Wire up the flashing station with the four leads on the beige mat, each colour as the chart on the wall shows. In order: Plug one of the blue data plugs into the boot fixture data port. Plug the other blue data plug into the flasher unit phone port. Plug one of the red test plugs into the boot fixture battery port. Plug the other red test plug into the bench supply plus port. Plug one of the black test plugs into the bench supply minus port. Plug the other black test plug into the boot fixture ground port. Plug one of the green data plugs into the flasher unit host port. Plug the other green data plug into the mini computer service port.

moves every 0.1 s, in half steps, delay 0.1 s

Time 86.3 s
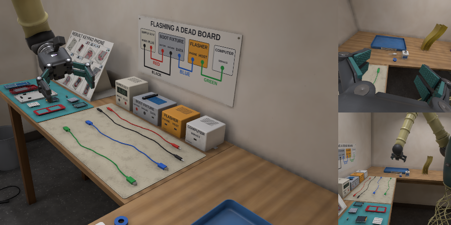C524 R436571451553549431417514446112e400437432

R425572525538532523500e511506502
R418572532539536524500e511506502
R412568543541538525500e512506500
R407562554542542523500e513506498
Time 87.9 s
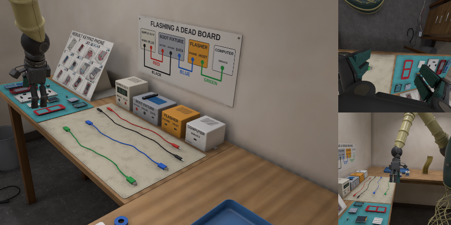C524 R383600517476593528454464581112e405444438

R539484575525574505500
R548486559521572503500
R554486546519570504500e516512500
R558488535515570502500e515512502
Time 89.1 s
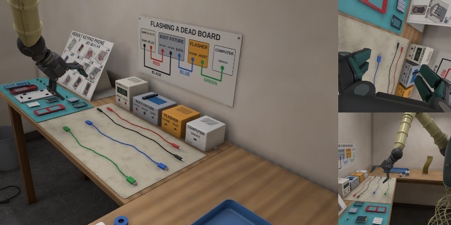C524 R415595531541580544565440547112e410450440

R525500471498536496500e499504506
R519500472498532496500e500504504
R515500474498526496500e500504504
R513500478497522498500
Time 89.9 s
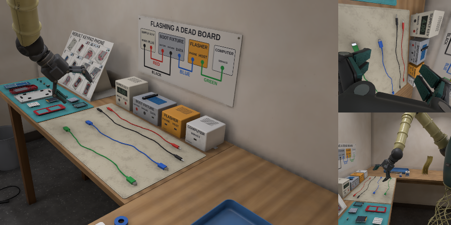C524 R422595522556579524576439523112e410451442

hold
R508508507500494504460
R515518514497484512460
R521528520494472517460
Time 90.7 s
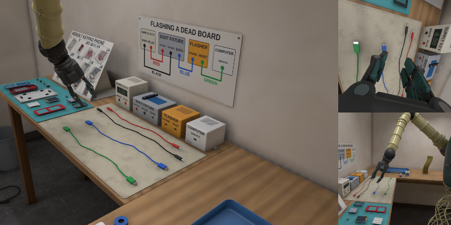C524 R426604527531591527578459547036e427459436

R511532509466488538500e610606475
R510536506465486535500
R508540507471476525500
R505540508480474514500
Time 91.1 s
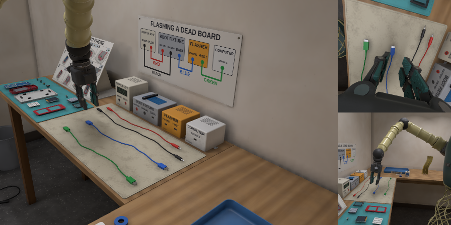C524 R429611528505600506578492561035e448479432

R503536507491480507500
R502526504499490502500
R502512501
hold
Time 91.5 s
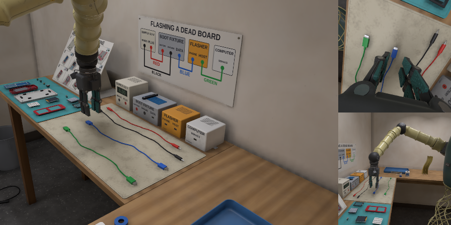C524 R430618529500600500570500571035e453490434

hold
hold
hold
R500520496500498500493
R501540491
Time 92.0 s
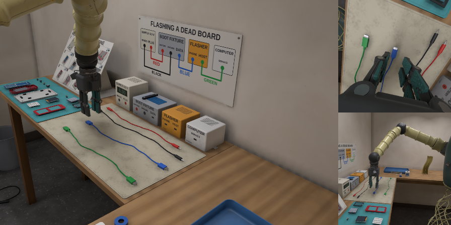C524 R430618529500600500570500571035e453491434

R501552491
R501550494
R500540496
R498528499
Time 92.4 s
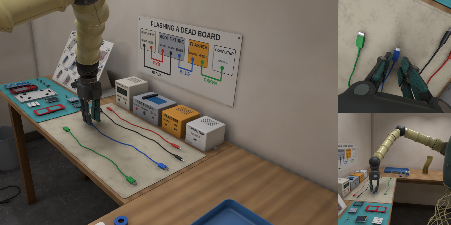C524 R430628528500600500570500572028e454496436

R498514499
R500506500
R500506500500498500473
hold
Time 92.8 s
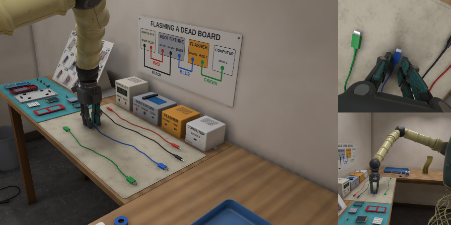C524 R430631528500600500570500572028e454498437

hold
hold
hold
hold
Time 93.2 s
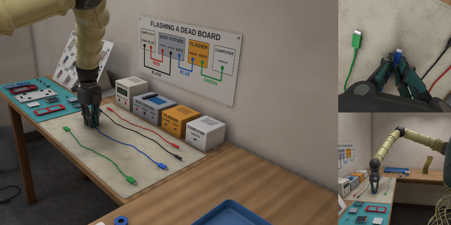C524 R430631527500600500569500572015e454498437

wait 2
R500484500500502500500
R502458501500506500500e495468490
R508432498500524500500
R519426492500546500500
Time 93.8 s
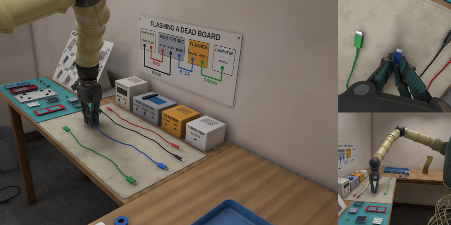C524 R430625528500600500572500569015e453492435

R538444488500560500500
R556468485499566502500
R562486481499566502500
R562494481500568500500e499482486
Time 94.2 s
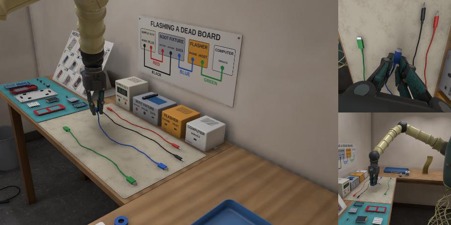C524 R440615525500600500595500530015e454485428

R560498482498568499500e493480491
R559498484498568499500e495484492
R560500482500566500500e498486492
R564502483500566500500
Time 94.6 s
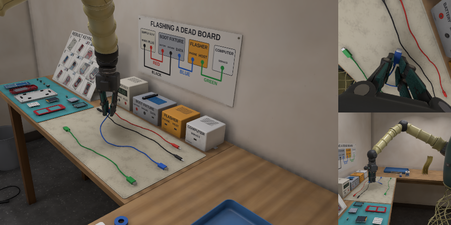C524 R451615521500600499599500485015e454482427

R567508482500566500500
R568518485500564500500
R556534496501552498500
R540546508501536498500
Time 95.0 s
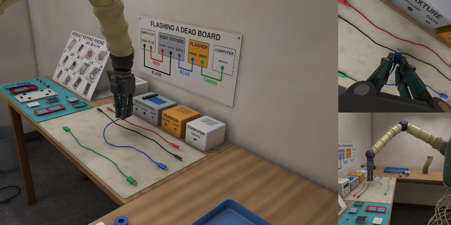C524 R467617517500600500577500436015e455484426

R526538515498518499500
R519522519
R512508514501500498500
R507502509
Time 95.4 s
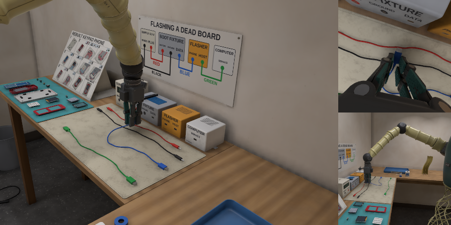C524 R473624520500600499568499427015e455489430

R504498505
hold
hold
R517500510
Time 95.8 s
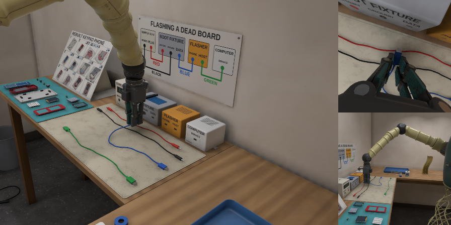C524 R474625521500600500568499427015e455490430

R535500523
R541500529
R537502527e500526516
R526498523
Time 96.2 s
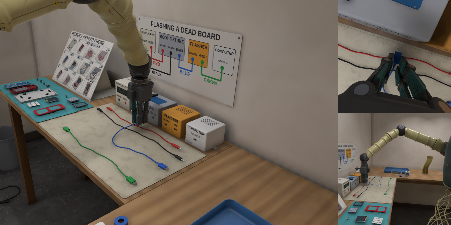C524 R480625525500600499569499427015e456495432

R517498517
R515498514
R513498513
R511500509
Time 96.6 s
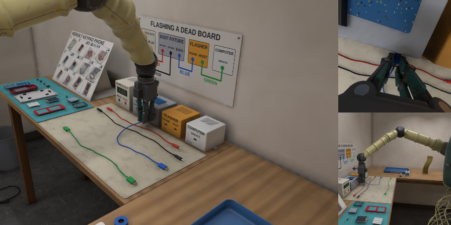C524 R484625529500600499569499427015e456499435

hold
R509500505
hold
hold
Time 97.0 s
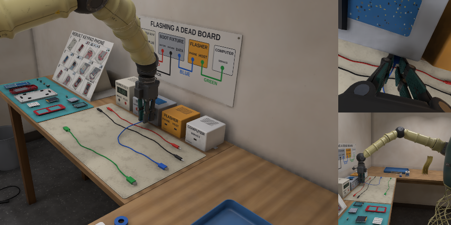C524 R485625530500600499569500427015e456500435

R509498508
R513498513
R512498512
hold
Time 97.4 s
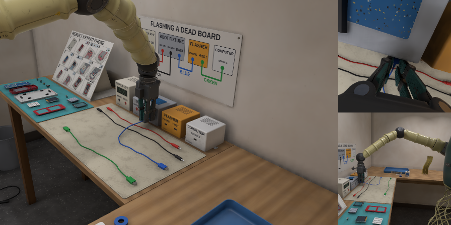C524 R485625530499600498569499427015e456501436

hold
R505498503
R498498499
R497498498
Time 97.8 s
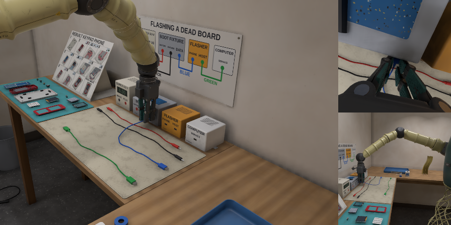C524 R485625530500600499569499427015e456501435

hold
hold
R497498498500500500519
hold
hold
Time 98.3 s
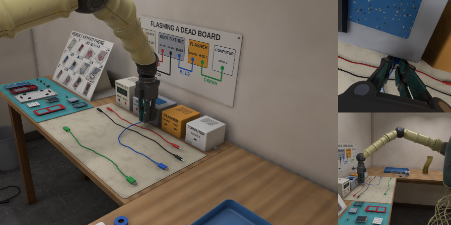C524 R485625530500600500568499427016e456500435

R500498500
R498488496
R493466491
R491446476501508491500
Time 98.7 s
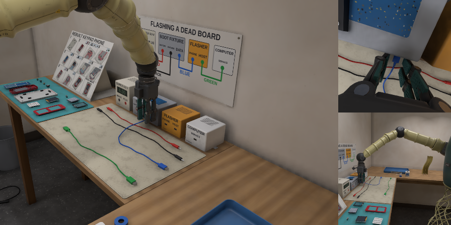C524 R485623530500600500568499427034e456497433

R496438456499522474500e453394493
R501448444501530459500e416376520
R507470441501532452500e391392546
R513490443500532449500e391424558
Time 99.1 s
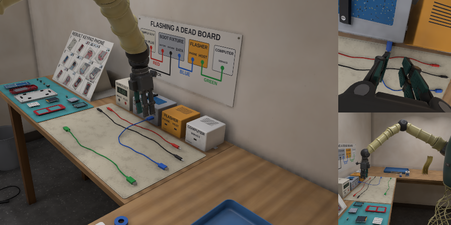C524 R485612520522598499554487417034e441474436

R518498443502532450500e406454556
R518500443505532452500e419472554
R517498436511536455500e414482558
R521498422521548466500e415484552
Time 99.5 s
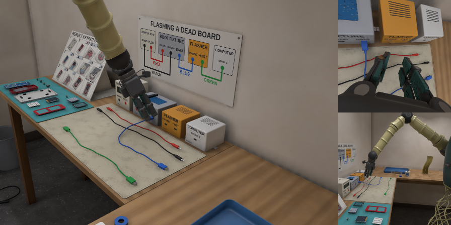C524 R489611507554584494526477406034e422466447

R524500405529558478500e438486533
R527500393534564490500e480480498
R526500399533560503500e526476460
R521500422528546519500e574472416
